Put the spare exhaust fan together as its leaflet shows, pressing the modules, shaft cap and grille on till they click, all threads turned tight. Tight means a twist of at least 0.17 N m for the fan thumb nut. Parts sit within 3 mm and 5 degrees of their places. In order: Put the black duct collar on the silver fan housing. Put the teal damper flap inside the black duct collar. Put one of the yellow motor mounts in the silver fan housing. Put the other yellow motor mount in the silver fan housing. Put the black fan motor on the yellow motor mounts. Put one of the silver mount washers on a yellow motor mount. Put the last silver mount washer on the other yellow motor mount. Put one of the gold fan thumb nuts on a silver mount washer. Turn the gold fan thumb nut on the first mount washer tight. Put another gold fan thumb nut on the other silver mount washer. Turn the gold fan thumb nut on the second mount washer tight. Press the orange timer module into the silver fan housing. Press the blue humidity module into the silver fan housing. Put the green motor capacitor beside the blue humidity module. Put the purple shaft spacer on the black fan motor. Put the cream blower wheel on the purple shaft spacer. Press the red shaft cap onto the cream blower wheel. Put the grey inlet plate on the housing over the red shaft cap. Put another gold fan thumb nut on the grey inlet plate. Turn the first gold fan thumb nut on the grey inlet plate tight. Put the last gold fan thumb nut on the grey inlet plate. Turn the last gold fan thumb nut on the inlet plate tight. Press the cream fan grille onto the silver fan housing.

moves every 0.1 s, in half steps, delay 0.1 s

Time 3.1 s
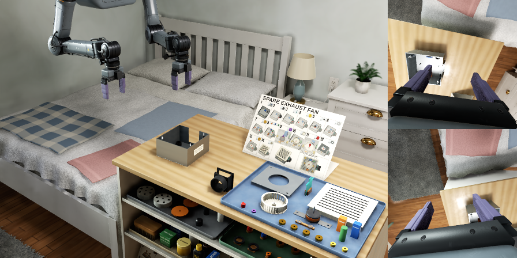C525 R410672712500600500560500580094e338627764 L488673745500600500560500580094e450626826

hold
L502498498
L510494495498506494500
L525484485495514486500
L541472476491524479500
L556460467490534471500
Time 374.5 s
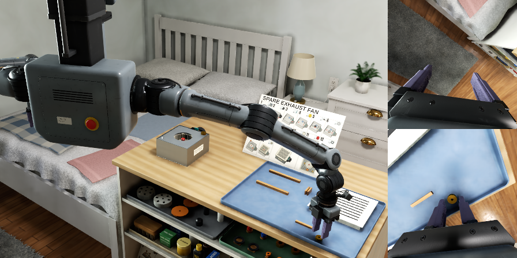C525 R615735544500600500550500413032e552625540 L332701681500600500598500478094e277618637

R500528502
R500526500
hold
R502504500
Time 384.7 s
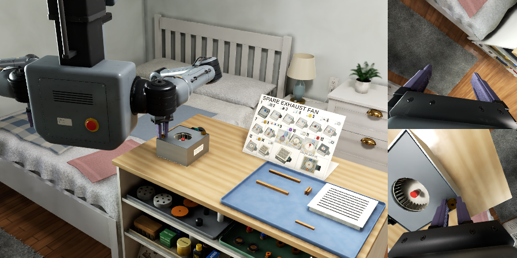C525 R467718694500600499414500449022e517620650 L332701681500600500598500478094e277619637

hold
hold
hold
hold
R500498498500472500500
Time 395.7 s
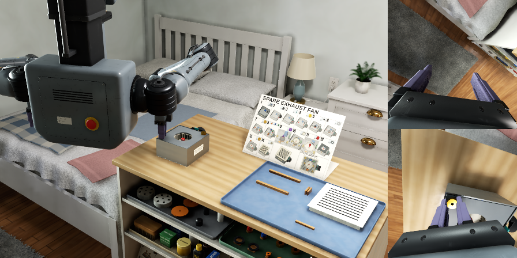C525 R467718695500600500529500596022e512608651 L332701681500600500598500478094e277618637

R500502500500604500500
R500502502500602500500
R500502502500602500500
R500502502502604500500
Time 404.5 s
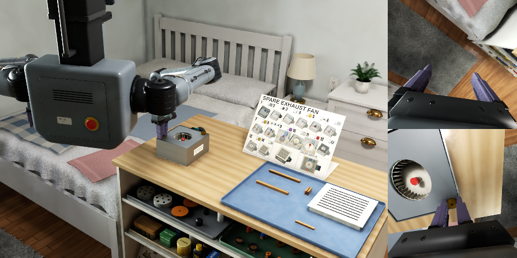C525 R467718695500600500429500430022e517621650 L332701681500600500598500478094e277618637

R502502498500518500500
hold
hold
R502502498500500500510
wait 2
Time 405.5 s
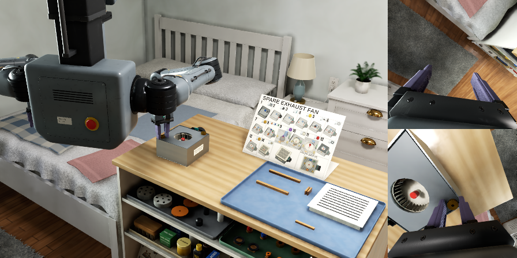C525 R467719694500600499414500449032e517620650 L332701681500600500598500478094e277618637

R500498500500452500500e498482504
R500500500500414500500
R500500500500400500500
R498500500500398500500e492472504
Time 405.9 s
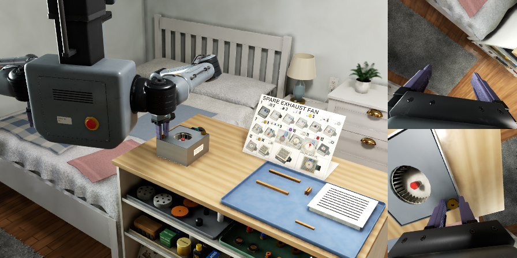C525 R467719695500600499436500423032e516617650 L332701681500600500598500478094e277618637

R500500500500396500500
R500498500500396500500
R500498500500398500500e488470503
R500500500500398500500
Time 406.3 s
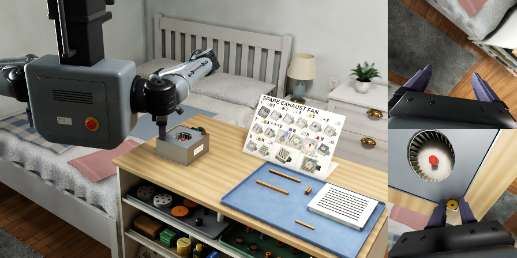C525 R467718695500600500509500400032e514612651 L332701681500600500598500478094e277618637

R500500502500396500500
R500500500500398500500
R500500500502398500500e496488500
R500500500500398500500
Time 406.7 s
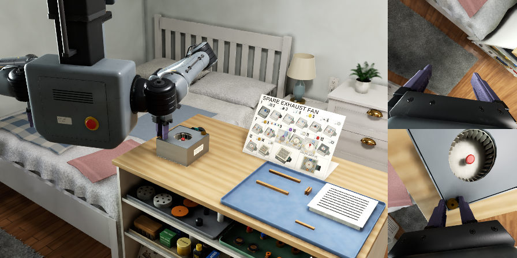C525 R467718695500600500583500444032e510606652 L332701681500600500598500478094e277618637

R500500500500398500500e498496500
R500500500500396500500e504500498
R500500500500396500500e500500500
R500500500500398500500e500500500
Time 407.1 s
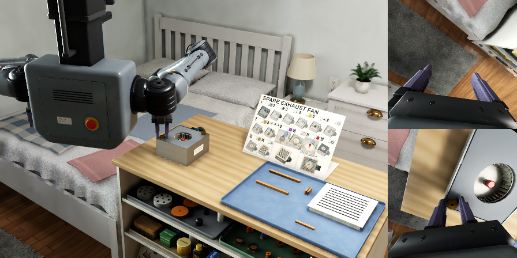C525 R467718695500600500600500509032e510605652 L332701681500600500598500478094e277618637

R500500500500398500500e500500500
R500500500500398500500e506506498
R500500500500396500500
R500500500500396500500e500498500
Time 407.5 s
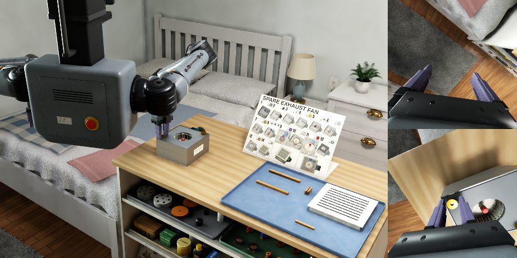C525 R467718695500600500564500577032e510606652 L332701681500600500598500478094e277618637

R500498500500398500500e500500500
R500500500500398500500e500502500
R500500500500396500500
R500500500500406500500
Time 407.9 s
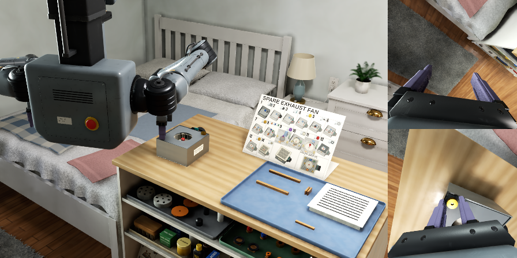C525 R467718695500600500491500600032e510605652 L332701681500600500598500478094e277618637

R500500500500446500500
R500500500500484500500
hold
R500500500500500500468
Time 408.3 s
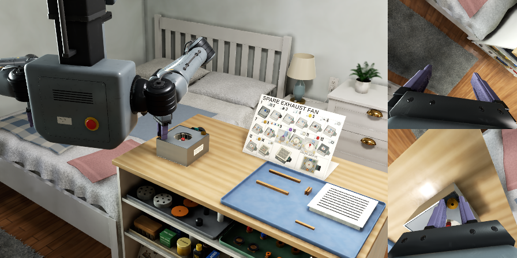C525 R467718695500600500449500586032e508602652 L332701681500600500598500478094e277618637

hold
hold
hold
hold
hold
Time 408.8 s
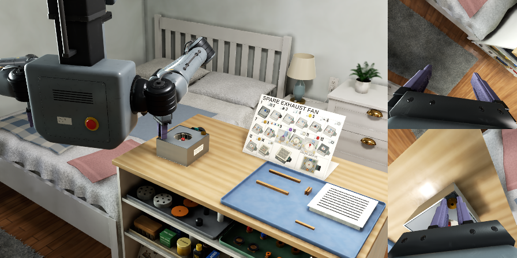C525 R467718695500600500449500586023e508602652 L332701681500600500598500478094e277618637

R500500500500510500500
R500500500500548500500
R500500500500586500500
R500502500500600500500
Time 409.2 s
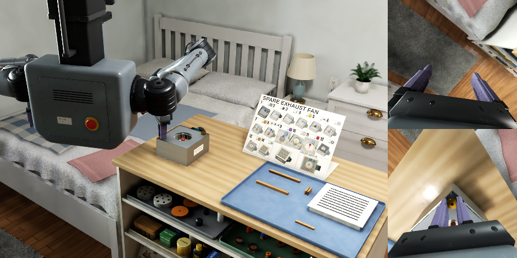C525 R467718695500600500472500596022e509604652 L332701681500600500598500478094e277618637

R500502500500602500500
R500502500500602500500
R500502500500604500500
R500502502502604500500
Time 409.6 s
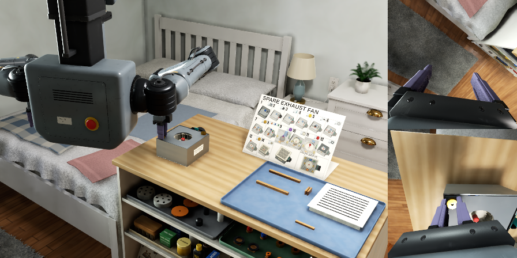C525 R467719694500600500548500588022e513610651 L332701681500600500598500478094e277618637

R500502502502602500500
R500502502502602500500e510522497
R500502502500602500500
R500502502500604500500
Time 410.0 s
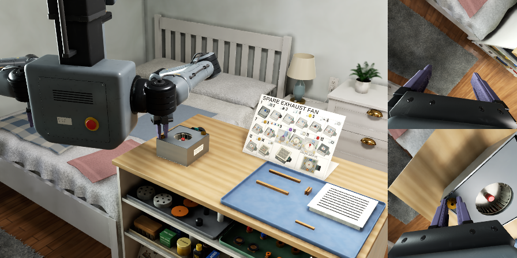C525 R467719694500600500596500529022e515616650 L332701681500600500598500478094e277618637

R500502502502604500500
R502502502502602500500e506522498
R502502502500602500500
R502502502500604500500e500502500
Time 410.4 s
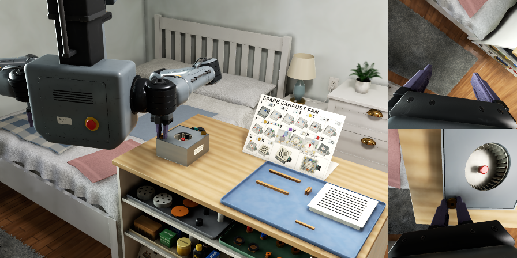C525 R467719694501600500588499453022e517621650 L332701681500600500598500478094e277618637

R502502502500604500500
R502502500502604500500e500492502
R502502500502602500500e498480502
R502502500500602500500e498492502
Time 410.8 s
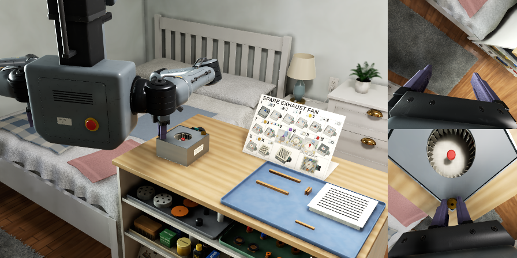C525 R467719695500600500519500402022e517620650 L332701681500600500598500478094e277618637

R502502500500604500500e502504500 Le500500500
R502502500500604500500e502500500 Le500498500
R502502500500602500500
R502502500500602500500e500500502
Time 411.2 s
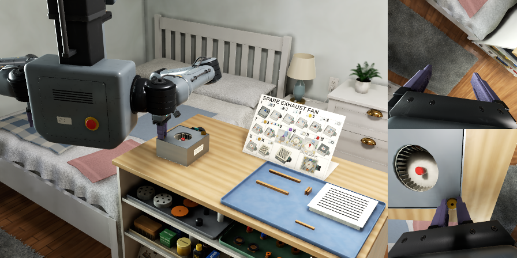C525 R467719695500600500452500412022e517621650 L332701681500600500598500478094e277617637

R502502500500594500500
R502502500500556500500
hold
hold
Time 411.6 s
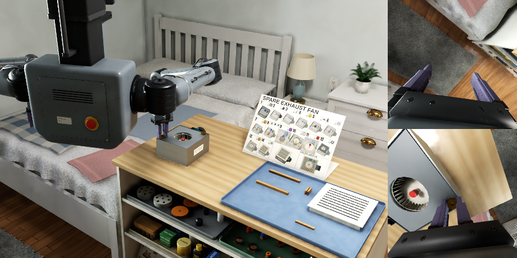C525 R467719695500600499414500449022e517622650 L332701681500600500598500478094e277617637

R502502500500500500510
hold
hold
hold
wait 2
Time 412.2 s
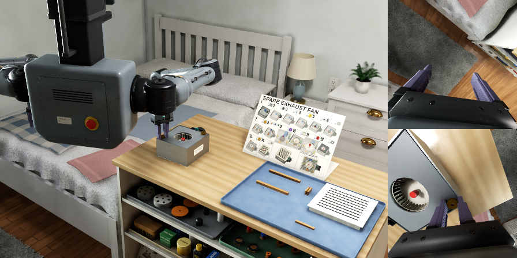C525 R467719695500600499414500450032e517622649 L332701681500600500598500478094e277617637

hold
R498498500500472500500e496486504
R500498500500430500500
R500498500500404500500
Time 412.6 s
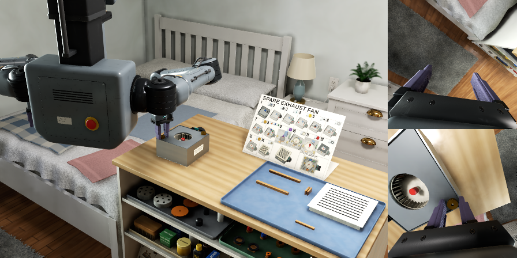C525 R467719695500600499423500436032e517621650 L332701681500600500598500478094e277617637

R498498500500398500500e494474504
R500500500500398500500
R500500500500398500500e492472504
R500500500500398500500
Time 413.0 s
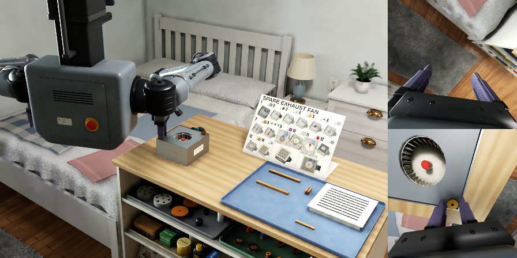C525 R467719695500600500489500401032e515616651 L332701681500600500598500478094e277618637

R500500500500396500500
R500500500500396500500e486470503
R500500500500398500500
R500500500500398500500
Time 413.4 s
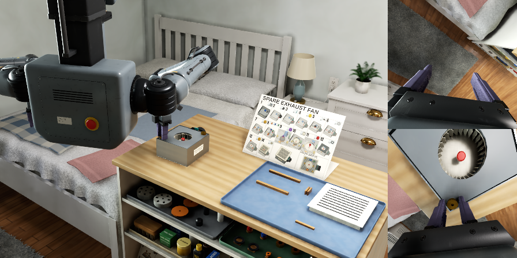C525 R467719695500600500563500422032e512610651 L332701681500600500598500478094e277617637

R500500500500396500500
R502498500502398500500e496488500
R500498500502398500500e500498500
R500500500500398500500e500500500
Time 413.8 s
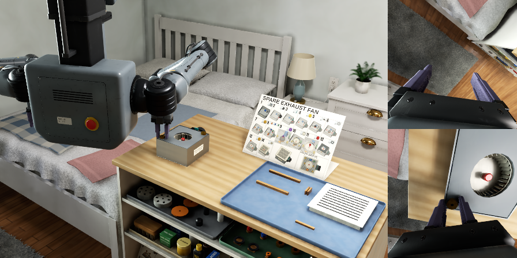C525 R467718695500600500599500489032e510605652 L332701681500600500598500478094e277618637

R500502500500398500500e502504500
R500500500500424500500
R500500500500466500500e500500500
hold
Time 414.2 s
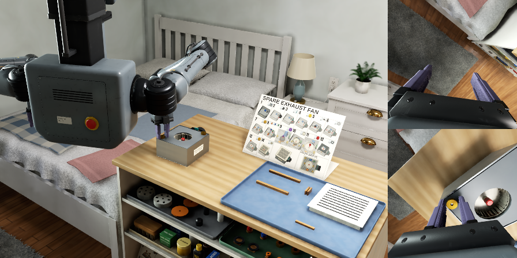C525 R467719695500600500587500550032e510605652 L332701681500600500598500478094e277617637

R500500500500500500468
hold
hold
hold
hold
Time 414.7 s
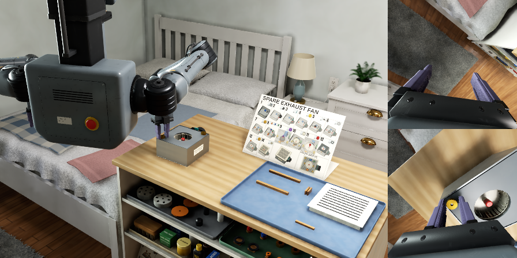C525 R467719695500600500586500551032e510606652 L332701681500600500598500478094e277617637

hold
hold
R500500500500526500500
R500500500500566500500
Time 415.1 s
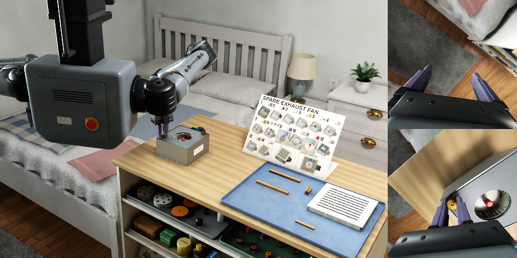C525 R467719695500600500587500549022e511606652 L332701681500600500598500478094e277617637

R500500500500588500500
R500502500500594500500
R500502500500596500500
R500502500500596500500
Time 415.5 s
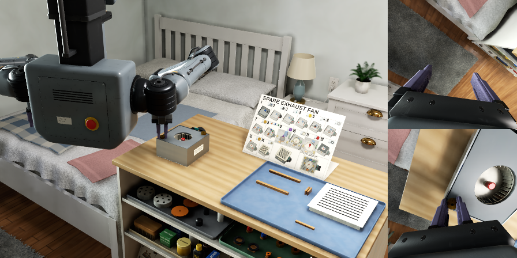C525 R467719695500600500600500494022e513611651 L332701681500600500598500478094e277617637

R500502500500594500500e506522498
R500502500500596500500 Le500504502
R500502500500596500500
R500502500500596500500
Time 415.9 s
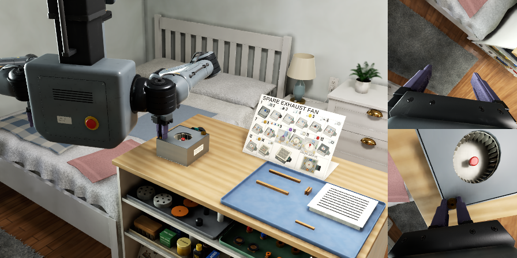C525 R467719695501600500564500423022e516618650 L332701681500600500598500478094e277618637

R500504500500596502500e508520496
R500504500500594502500
R500504500500594500500
R500504500500596500500e504518496
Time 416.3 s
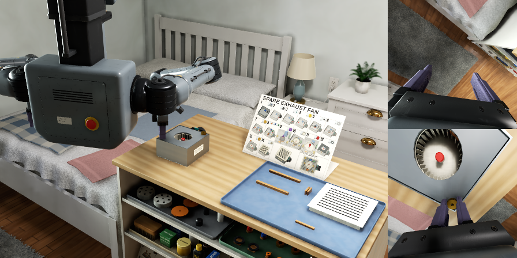C525 R467719695500600500505500400022e517621650 L332701681500600500598500478094e277618637

R500506500500596500500e500506500
R500506500500596500500e502502496
R500506500500572500500
R500506500500532500500
